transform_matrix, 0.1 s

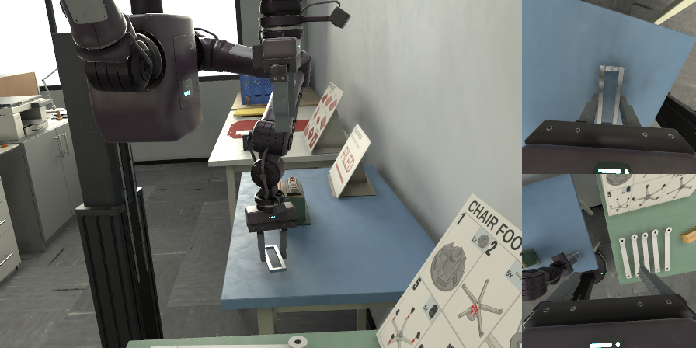R 392 -331 1181, 0 0 -100, 0 -100 0, 110. L 323 -89 807, 0 0 -100, -96 -29 0, 38. Base. Camera 464 -1046 1313, -16 94 -30, 99 14 -6
right matrix: 1.000 0.000 -0.002 0.392 0.000 -1.000 0.003 -0.331 -0.002 -0.003 -1.000 1.181; gripper: 0.110
left matrix: 0.292 -0.956 0.001 0.323 -0.956 -0.292 -0.001 -0.089 0.001 -0.001 -1.000 0.807; gripper: 0.038
base: 0.000 0.000 0.000

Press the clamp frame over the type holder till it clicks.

right matrix: 1.000 0.000 -0.003 0.392 0.000 -1.000 0.002 -0.331 -0.003 -0.002 -1.000 1.181
left matrix: 0.267 -0.963 -0.027 0.328 -0.964 -0.267 0.000 -0.052 -0.007 0.026 -1.000 0.836; gripper: 0.028
